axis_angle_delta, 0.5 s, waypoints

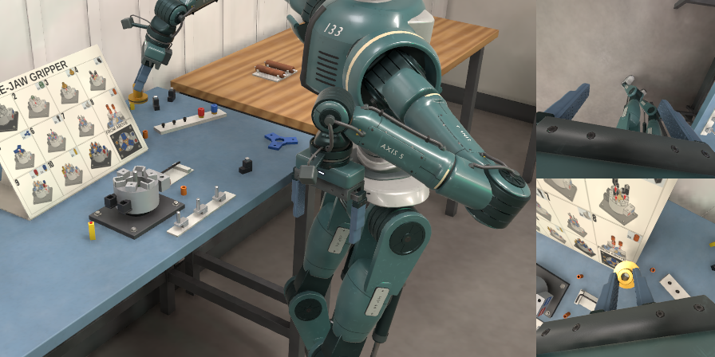R 482 -380 187, 41 -5 -91, -10 -99 1, 24. L 232 420 238, -1 0 -100, 58 -82 0, 110. Base. Camera 603 1492 945, -21 -85 -48, -97 23 3

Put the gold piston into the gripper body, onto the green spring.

right position: 2.3 19.6 0.8; rotation: 0.11 0.11 0.99 1.8; gripper: 1.9
left position: 0.0 0.0 0.0; rotation: -0.99 -0.15 -0.04 0.1
base: 0.0 0.0 0.0
